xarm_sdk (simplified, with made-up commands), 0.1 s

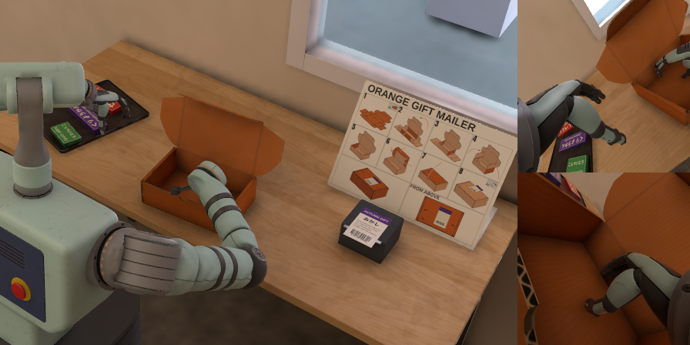R 590 13 21, 19 13 -97, 82 53 23, 53, tips 14 7 102, 17 71 105, 3 73 106. L 507 232 184, 6 -17 -98, -100 4 -7, 71, tips 12 3 105, 18 -81 105, 3 -81 106. Base. Camera -588 -823 1323, 66 38 -65, 54 -84 6
right.set_servo_cartesian([590.1, 13.4, 20.7, 166.6, -0.1, 122.8])
right.set_gripper_position(555)
right.move_thumb(13.7, 7.1, 102.3)
right.move_index(17.4, 71.3, 105.2)
right.move_middle(3.0, 73.3, 106.0)
left.set_servo_cartesian([506.6, 232.1, 184.0, -176.1, -9.8, -93.0])
left.set_gripper_position(747)
left.move_thumb(12.3, 2.5, 104.6)
left.move_index(17.5, -80.9, 105.2)
left.move_middle(3.3, -80.9, 105.6)
base.move(0.0, 0.0, 0.0)

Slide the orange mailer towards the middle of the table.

right.set_servo_cartesian([588.1, 12.8, 16.9, 166.2, 0.0, 122.9])
right.set_gripper_position(556)
right.move_thumb(12.3, 7.0, 102.3)
right.move_index(17.4, 71.5, 105.2)
right.move_middle(3.0, 73.4, 104.9)
left.set_servo_cartesian([503.6, 232.3, 185.6, -176.1, -9.8, -93.0])
left.set_gripper_position(741)
left.move_thumb(12.4, 2.4, 104.7)
left.move_index(17.5, -80.4, 105.1)
left.move_middle(3.4, -80.4, 105.4)
base.move(-0.1, 0.0, 0.0)
